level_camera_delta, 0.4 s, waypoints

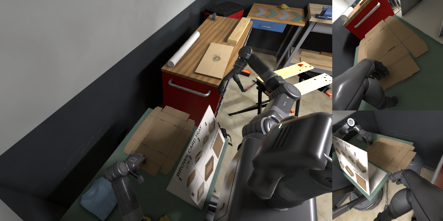R 363 637 674, 16 69 -71, -95 31 8, 96, tips 15 -12 123, 21 106 124, 4 106 125, -13 107 122, -28 104 102. L -163 861 322, 1 100 0, -43 0 -90, 57, tips 15 -11 125, 21 -83 125, 4 -83 125, -12 -83 121, -28 -85 109. Base. Camera 1689, -2 76 65, 100 2 0

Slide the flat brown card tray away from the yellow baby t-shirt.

R500500500t500500500i500500500r500500500 L475508462501505500501t500500500i500500500m500499500r500500500 B500500500
